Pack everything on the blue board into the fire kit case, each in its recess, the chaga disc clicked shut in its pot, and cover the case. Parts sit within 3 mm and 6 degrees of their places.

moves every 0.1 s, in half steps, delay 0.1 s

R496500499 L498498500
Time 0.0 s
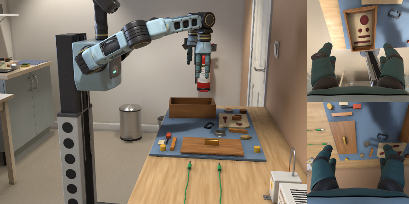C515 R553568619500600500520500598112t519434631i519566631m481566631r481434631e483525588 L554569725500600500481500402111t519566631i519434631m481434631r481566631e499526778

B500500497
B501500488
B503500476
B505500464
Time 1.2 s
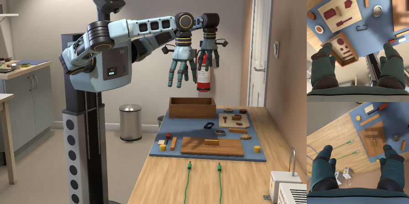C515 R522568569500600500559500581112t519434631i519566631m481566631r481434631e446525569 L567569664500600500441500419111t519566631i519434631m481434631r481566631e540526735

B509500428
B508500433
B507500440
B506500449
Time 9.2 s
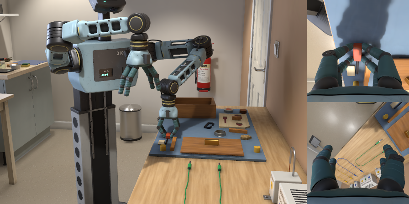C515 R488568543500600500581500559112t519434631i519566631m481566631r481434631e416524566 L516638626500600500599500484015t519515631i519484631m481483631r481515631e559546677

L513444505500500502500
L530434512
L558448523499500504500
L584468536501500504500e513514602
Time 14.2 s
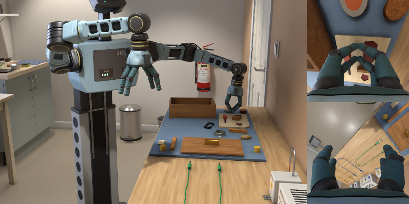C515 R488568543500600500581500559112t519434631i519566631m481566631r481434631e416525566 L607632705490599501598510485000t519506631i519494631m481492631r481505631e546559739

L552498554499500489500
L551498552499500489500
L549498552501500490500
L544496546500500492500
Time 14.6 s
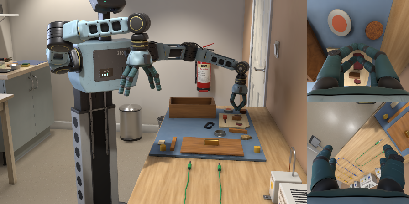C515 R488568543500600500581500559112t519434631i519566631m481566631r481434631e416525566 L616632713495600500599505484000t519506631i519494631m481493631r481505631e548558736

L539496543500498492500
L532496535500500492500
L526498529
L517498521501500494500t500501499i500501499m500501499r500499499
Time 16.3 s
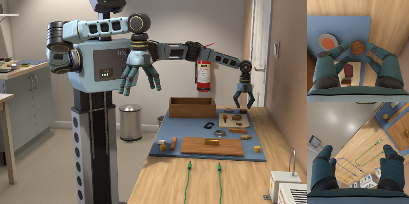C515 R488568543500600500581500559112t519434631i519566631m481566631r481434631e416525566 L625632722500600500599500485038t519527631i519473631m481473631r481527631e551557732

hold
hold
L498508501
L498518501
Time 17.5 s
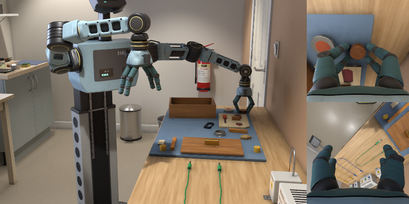C515 R488568543500600500581500559112t519434631i519566631m481566631r481434631e416525566 L625638721500600500599500485038t519527631i519473631m481473631r481527631e552557730

hold
Lt500495500i500505500r500495500
Lt500495500i500505500m500505500r500495500
Lt500495500i500505500m500504500r500495500
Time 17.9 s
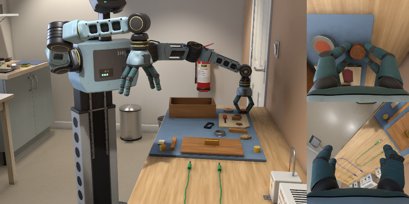C515 R488568543500600500581500559112t519434631i519566631m481566631r481434631e416525566 L625638721500600500599500485027t519521631i519478631m481478631r481522631e552557730

Lt500495500i500505500m500504500r500495500
Lt500495500i500505500m500504500r500495500
Lt500499499i500502499m500502499r500498499
Lt500496499i500507498m500507498r500493498
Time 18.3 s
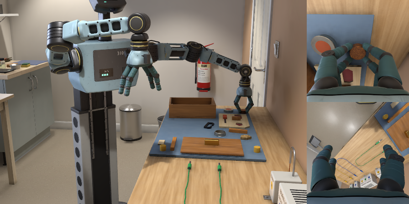C515 R488568543500600500581500559112t519434631i519566631m481566631r481434631e416525566 L625638721500600500599500485020t519518631i519481632m481480631r481519632e552557730

Lt500493497i500512495m500512496r500488495
Lt500492497i500514495m500513496r500487495
hold
Li500512496
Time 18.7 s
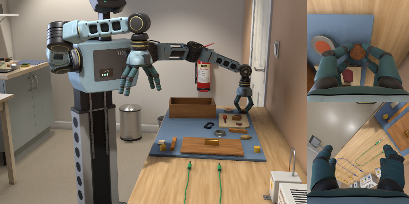C515 R488568543500600500581500559112t519434631i519566631m481566631r481434631e416525566 L625638721500600500599500485017t519516630i519483631m481483631r481517631e552557730

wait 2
L498482501
L494466499
L487446484
L476436465
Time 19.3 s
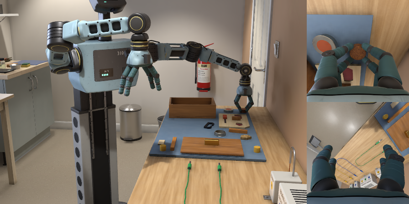C515 R488568543500600500581500559112t519434631i519566631m481566631r481434631e416525566 L624635721500600500599500485017t519516630i519483631m481483631r481517631e551557732

L460448436
L445468408
L434484384
L426494370
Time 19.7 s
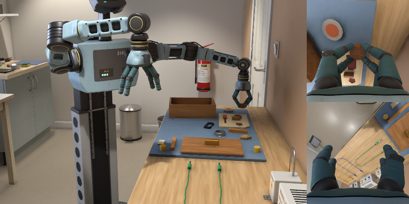C515 R488567543500600500581500559112t519434631i519566631m481566631r481434631e416525566 L618627710500600500599500485017t519516630i519483631m481483631r481517631e547558738

L421498363
L418498360
L418498360
L418498360
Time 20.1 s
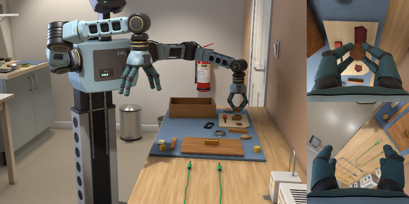C515 R488568543500600500581500559112t519434631i519566631m481566631r481434631e416525566 L606627687501600500599499485017t519516630i519483631m481483631r481517631e549557736

L418500360
L418500360
L418500360
Re504500501 L418500360e539482411
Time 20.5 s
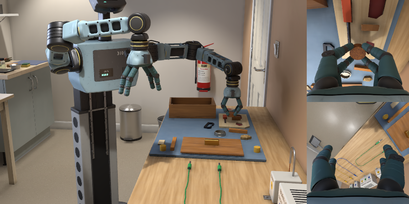C515 R488568543500600500581500559112t519434631i519566631m481566631r481434631e416525566 L593627664501600500599499485017t519516630i519483631m481483631r481517631e555555726

L421500365
L427498374
L438498396
L452498422
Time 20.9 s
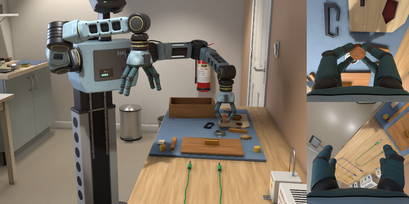C515 R488568543500600500581500559112t519434631i519566631m481566631r481434631e416524567 L581627641500600500599500485017t519516630i519483631m481483631r481517631e560552711

L469502453
L483508477
L494514492
L498516500500502500500
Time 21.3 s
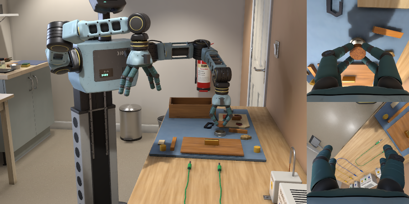C515 R488568543500600500581500559112t519434631i519566631m481566631r481434631e416524567 L576628633500600500599500485017t519516630i519483631m481483631r481517631e561552705

L498512501
hold
hold
hold
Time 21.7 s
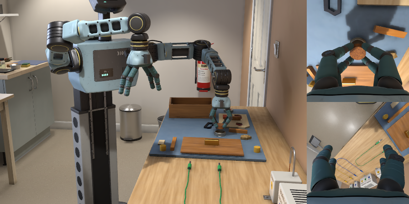C515 R488568543500600500581500559112t519434631i519566631m481566631r481434631e416524567 L576630633500600500599500484017t519516630i519483631m481483631r481517631e561553705

hold
hold
Lt499495499i501512496m501512496r501488496
L500498502
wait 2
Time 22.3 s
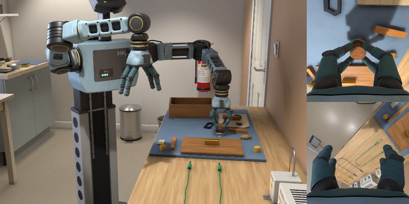C515 R488568543500600500581500559112t519434631i519566631m481566631r481434631e416524567 L576630633500600500599500484017t519517631i519484631m481483630r481517631e561553705

Li501509497m501509497r501490497
Lt499496499i501507498m501507498r501492498
Li501507497m501507497r501492497
Li501507498m501507498r501491497
L498506500i501507498m501507498r501491497
L496518499
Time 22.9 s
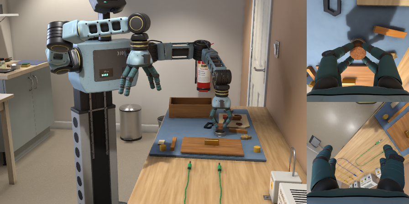C515 R488568543500600500581500559112t519434631i519566631m481566631r481434631e416524567 L576630633500600500599500484018t519517631i519483631m481483631r481517631e561553705

L496526501i501507497m501507497r501492497
L496526501
L498520501
L498514501
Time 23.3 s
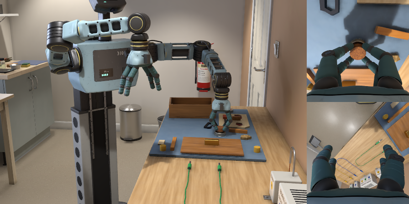C515 R488568543500600500581500559112t519434631i519566631m481566631r481434631e416524567 L576634633500600500599500484018t519517631i519483630m481482630r481517631e561554704

L498508500t500498499i501504499m501504499r501496499
Lt500499500i500500501m500500501r500500501
Lt500502500i500498500m500498500r500502500
L498498501t500504500i500496500m500496500r500504500
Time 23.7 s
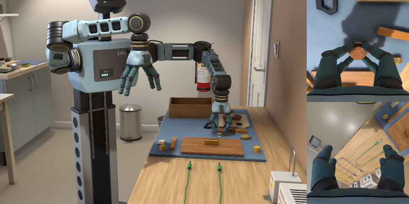C515 R488568543500600500581500559112t519434631i519566631m481566631r481434631e416524567 L576636633500600500599500484019t519517631i519482631m481481631r481518631e561554703

Lt500507500i500494500m500494500r500506500
Lt500507500i500494500m500493500r500506500
Lt500504500i500496500m500497500r500503500
Lt500501500i500499500
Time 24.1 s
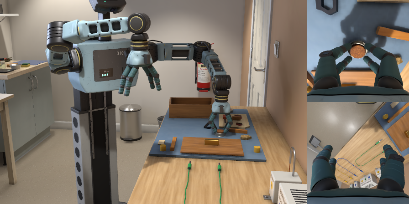C515 R488568543500600500581500559112t519434631i519566631m481566631r481434631e416524567 L576636633500600500599500484032t519525631i519476631m481475631r481524631e561554704

hold
hold
L498482501
L494468499t500497500i500503500m500503500r500497500
L482460491t500497499i500505499m500505499r500494498
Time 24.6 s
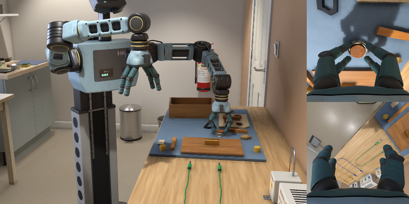C515 R488568543500600500581500559112t519434631i519566631m481566631r481434631e416524567 L576634633500600500599500484032t519524631i519476631m481476631r481524631e561554704

L460464480t500497500i500502500m500503500r500498500
L429476462t500497499i500504499m500504499r500495499
L401486444t500501501i500499501m500499501r500501501e503488447
L379494432500498500500t500500501m500500501e503490431
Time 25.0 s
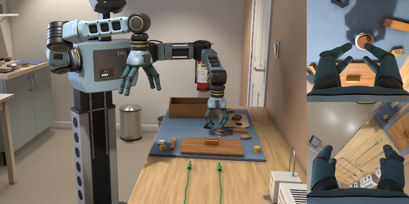C515 R488568543500600500581500559112t519434631i519566631m481566631r481434631e416525567 L566629627500600500599500484025t519521630i519480630m481479630r481520631e561552701

L366496427m500499501e499492413
L360498424r500501500e494494402
L357500423e486496391
L358500425e480498392
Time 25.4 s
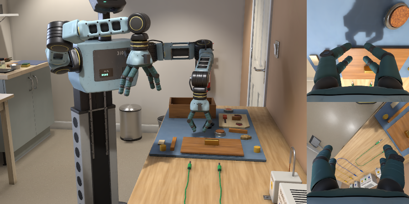C515 R488568543500600500581500559112t519434631i519566631m481566631r481434631e416524567 L544629614501600500599499485027t519521632i519478631m481478631r481521631e561551685

L365500429e472498392
L386502438e469504403
L411506453
L443512471
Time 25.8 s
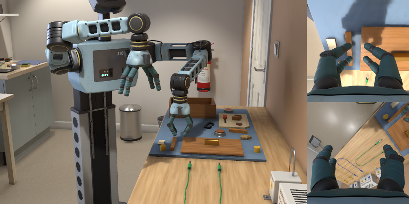C515 R488568542500600500581500559112t519434631i519566631m481566631r481434631e416524567 L524630603501600501599499485027t519521632i519478631m481478631r481521631e556551668

L470516486
L489514495
hold
hold
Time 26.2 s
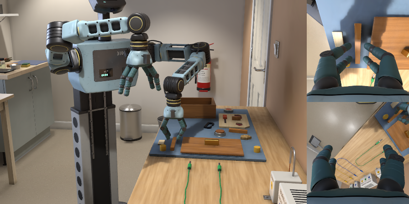C515 R488568543500600500581500559112t519434631i519566631m481566631r481434631e416524567 L520632601500600500599500485027t519521632i519478631m481478631r481521631e555552665

hold
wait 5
L499510504
L499522504
L499530504
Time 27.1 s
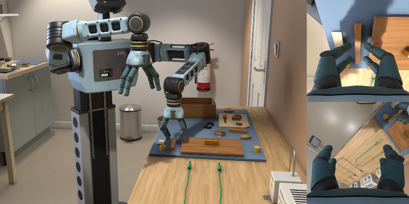C515 R488568543500600500581500559112t519434631i519566631m481566631r481434631e416524567 L520633601500600500599500485027t519521632i519478631m481478631r481521631e555553665

L500528502
L500522502
L500516502
L498510501
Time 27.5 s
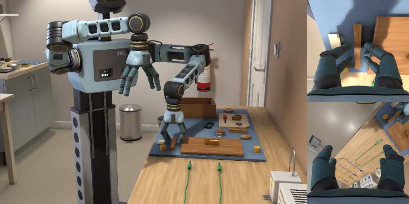C515 R488568543500600500581500559112t519434631i519566631m481566631r481434631e416524567 L521638601500600500599500485027t519521632i519478631m481478631r481521631e554555665

hold
hold
Lt500494500i500506500m500505500r500495500
L500498502
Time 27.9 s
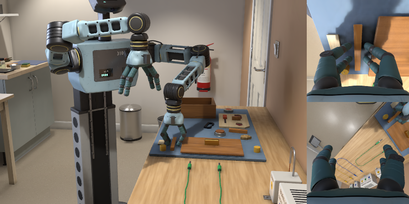C515 R488568543500600500581500559112t519434631i519566631m481566631r481434631e416524567 L520639601500600500599500485027t519521632i519478631m481478631r481521631e554556664

Lt500494500i500506500m500505500r500495500
Lt500494500i500506500m500505500r500495500
Lt500494500i500506500m500505500r500495500
Lt500498499i500501499m500505500r500495500
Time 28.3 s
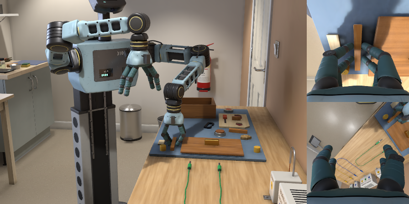C515 R488568543500600500581500559112t519434631i519566631m481566631r481434631e416524567 L520639601500600500599500485013t519514632i519484632m481484631r481515631e554556664

Lt500497499i500503499m500502500r500499500
Lt500494497i500509496m500507497r500494497
Lt500490497i500514495m500512495r500490496
Lt500489496i500516494m500514494r500487495
Lr500487495
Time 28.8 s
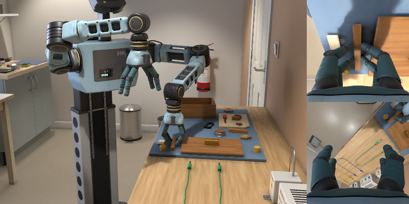C515 R488568543500600500581500559112t519434631i519566631m481566631r481434631e416524567 L520639601500600500599500485011t519512631i519485631m481486631r481514631e554556664

hold
hold
L500484502
L501464504
L505430520500500502500
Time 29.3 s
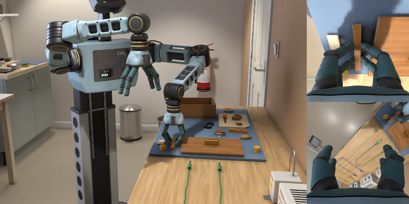C515 R488568542500600500581500559112t519434631i519566631m481566631r481434631e416524567 L521637601500600500599500485011t519512631i519485631m481486631r481513631e555555665

L513402538
L523386566499502504500
L531384590501502504500
L541392609503504505500e525460628
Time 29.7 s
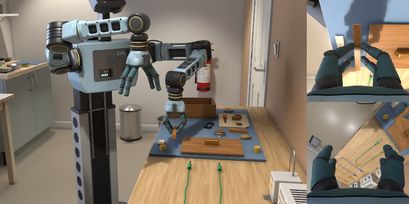C515 R488568542500600500581500559112t519434631i519566631m481566631r481434631e416524567 L523622608499600499599501484011t519512631i519485631m481486631r481513631e559548678

L544406620503504505500
L545432625503504505500
L542458620503502505500
L533480597503502505500
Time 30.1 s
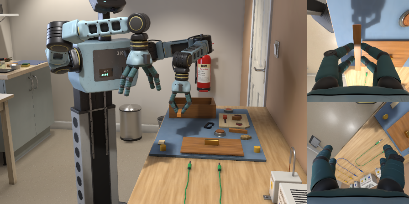C515 R488568543500600500581500559112t519434631i519566631m481566631r481434631e416524566 L531607628496600499598504482011t519512631i519485631m481486631r481513631e561545702

L522492567503502503500
L511496538
L504498517
hold
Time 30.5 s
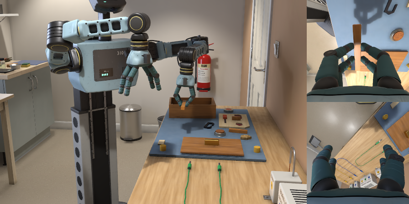C515 R488567543500600500581500559112t519434631i519566631m481566631r481434631e416524567 L535605639494600500598506481011t519512631i519485631m481486631r481513631e559548712

hold
hold
hold
B504495503
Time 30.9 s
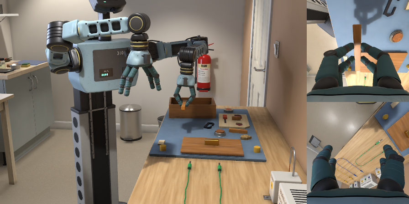C515 R488568543500600500581500559112t519434631i519566631m481566631r481434631e416524567 L535605639494600501598506481011t519512631i519485631m481486631r481513631e559548712

B511487508
B518478515
B525470520
B531463524
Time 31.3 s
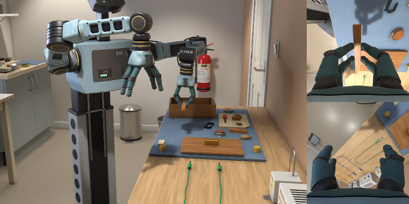C515 R491567534500600500578500562112t519434631i519566631m481566631r481434631e418525555 L534605633494600500599506486011t519512631i519485631m481486631r481513631e555548706

B536458527
B540454530
B542452532
B542452533
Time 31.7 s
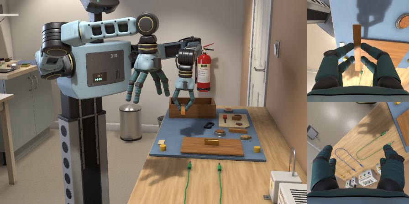C515 R498568514500600500572500569112t519434631i519566631m481566631r481434631e423524528 L531605616494600500600506494011t519512631i519485631m481486631r481513631e546548691

B541453532
B538455529
B534460526
B529466523
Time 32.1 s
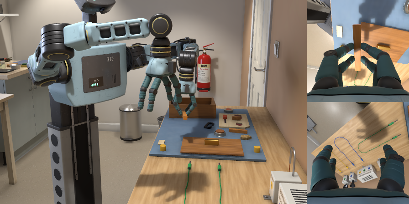C515 R507568494500600500566500575112t519434631i519566631m481566631r481434631e431524502 L531605599494600500600506504011t519512631i519485631m481486631r481513631e539548676

B523473518
B516481513
B508490507
hold
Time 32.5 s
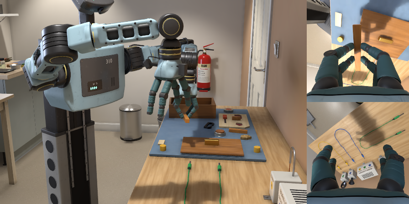C515 R511568486500600500563500578112t519434631i519566631m481566631r481434631e435524491 L531605591494600499600506508011t519512631i519485631m481486631r481513631e536548669

hold
hold
hold
hold
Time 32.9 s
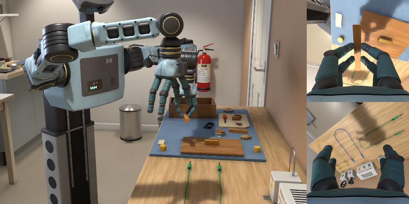C515 R511567487500600500562500578112t519434631i519566631m481566631r481434631e436524491 L531605593494600499600506508011t519512631i519485631m481486631r481513631e536548669

hold
hold
hold
hold
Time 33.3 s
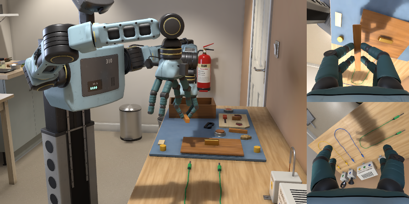C515 R511568487500600500563500578112t519434631i519566631m481566631r481434631e435524491 L531605592494600499600506508011t519512631i519485631m481486631r481513631e536548669

hold
hold
L504498507
L514498518
L530498538500502502500
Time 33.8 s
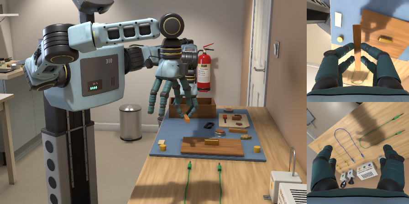C515 R511568487500600500563500578112t519434631i519566631m481566631r481434631e436524491 L532605593494600499600506508011t519512631i519485631m481486631r481513631e535548671

L545500559499504504500
L556500580500504506500
L562500596500504506500
L561498608500504506500
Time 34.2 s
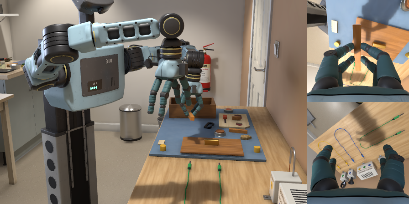C515 R511568487500600500563500578112t519434631i519566631m481566631r481434631e435524491 L540605603491600499599509506011t519512631i519485631m481486631r481513631e528552680

L557498616501506504500
L552498622501506504500
L546500627503506505500
L539500632502504507500e435528545
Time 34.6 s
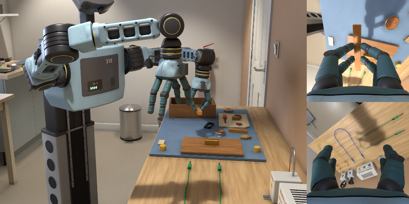C515 R511568487500600500563500578112t519434631i519566631m481566631r481434631e436524491 L550605622488599498599512503011t519512631i519485631m481486631r481513631e517556691

L532498636502504507500e436530540
L523498640500506506500
L513500644502506507500
L505500646502506507500e437494529
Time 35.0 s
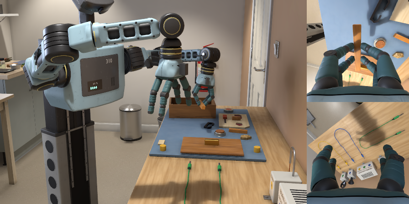C515 R512568487500600500563500578112t519434631i519566631m481566631r481434631e436524491 L555605645484599498599516500011t519512631i519485631m481486631r481513631e506561697

L498500648503506505500e433466530
Re501498502 L487498649503506505500e433444527
Re503502503 L478496651503506505500e437440521
L470496653503506505500e438442515
